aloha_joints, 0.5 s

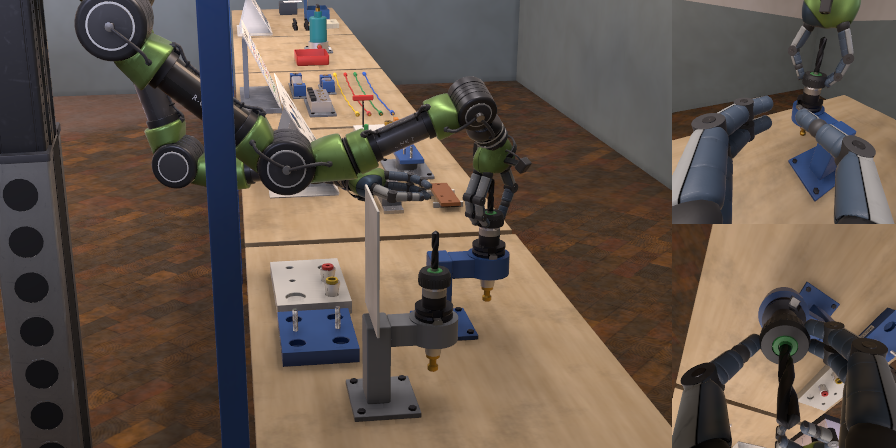R joints 7 42 71 24 -81 145, 748 -255 1027, -2 0 -100, -85 -53 1, 44, tips 0 -31 145, 12 29 147, -12 31 147. L joints -18 10 88 80 -58 14, 650 -104 1030, 82 -57 -9, -58 -82 -2, 24, tips 0 21 145, 12 -20 146, -12 -20 147. Torso joints 667. Base. Camera 152 -1965 1640, 16 93 -33, 98 -18 -1
[-0.315, 0.174, 1.528, 1.392, -1.016, 0.247, 0.19, 0.000, 0.021, 0.145, 0.012, -0.020, 0.146, -0.012, -0.020, 0.147, 0.115, 0.737, 1.231, 0.413, -1.413, 2.524, 0.35, 0.000, -0.031, 0.145, 0.012, 0.029, 0.147, -0.012, 0.031, 0.147, 0.667, 0.000, 0.000, 0.000]

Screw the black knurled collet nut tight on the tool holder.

[-0.315, 0.176, 1.524, 1.393, -1.016, 0.246, 0.19, 0.000, 0.021, 0.145, 0.012, -0.020, 0.146, -0.012, -0.020, 0.146, 0.126, 0.759, 1.188, 0.513, -1.470, 2.338, 0.39, 0.000, -0.033, 0.145, 0.012, 0.032, 0.147, -0.012, 0.035, 0.147, 0.667, 0.000, 0.000, 0.000]
